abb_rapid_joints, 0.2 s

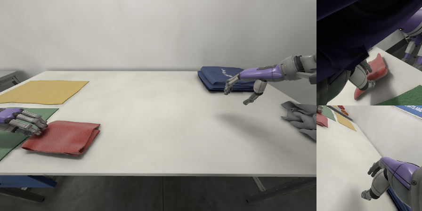R joints 128 78 -80 103 103 -58 -17, 546 -305 932, 12 6 -99, 76 64 13, 56, tips 15 11 124, 21 82 126, 4 82 125, -13 82 122. L joints 113 66 -93 33 158 -115 -116, 446 457 836, 0 -51 -86, 0 86 -51, 27, tips 15 -26 124, 21 -68 125, 4 -68 125, -13 -67 122. Torso joints 276. Base. Head 0 40. Camera 210 0 1167, 77 0 -64, 0 -100 0
T_ROB_R: MoveAbsJ [127.8,77.6,-80.0,103.0,103.4,-58.2,-16.9], vmax, fine, tool0;
T_ROB_R: g_MoveTo 55.8;
T_ROB_R: Set_thumb [14.6,11.3,124.4];
T_ROB_R: Set_index [20.8,82.4,125.5];
T_ROB_R: Set_middle [4.1,81.7,125.0];
T_ROB_R: Set_ring [-12.6,82.4,121.6];
T_ROB_L: MoveAbsJ [112.7,65.7,-92.9,32.6,157.8,-115.0,-116.4], vmax, fine, tool0;
T_ROB_L: g_MoveTo 26.7;
T_ROB_L: Set_thumb [14.8,-26.3,123.9];
T_ROB_L: Set_index [21.2,-67.7,125.1];
T_ROB_L: Set_middle [3.8,-68.3,125.1];
T_ROB_L: Set_ring [-12.6,-67.0,121.8];
Set_torso [276.1];
Set_base [0.0,0.0,0.0];
Set_head [0.0,40.0];

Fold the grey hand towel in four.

T_ROB_R: MoveAbsJ [127.8,77.6,-80.0,103.0,103.4,-58.3,-16.9], vmax, fine, tool0;
T_ROB_R: g_MoveTo 55.9;
T_ROB_R: Set_thumb [14.8,11.7,124.2];
T_ROB_R: Set_index [20.6,81.8,125.5];
T_ROB_R: Set_middle [4.2,81.6,124.9];
T_ROB_R: Set_ring [-12.5,82.2,121.6];
T_ROB_L: MoveAbsJ [112.8,66.0,-91.1,32.9,155.7,-114.9,-115.7], vmax, fine, tool0;
T_ROB_L: g_MoveTo 34.0;
T_ROB_L: Set_thumb [14.8,-20.2,123.9];
T_ROB_L: Set_index [21.2,-72.8,125.0];
T_ROB_L: Set_middle [3.8,-73.0,125.1];
T_ROB_L: Set_ring [-12.6,-73.8,121.8];
Set_base [-0.1,0.0,0.0];
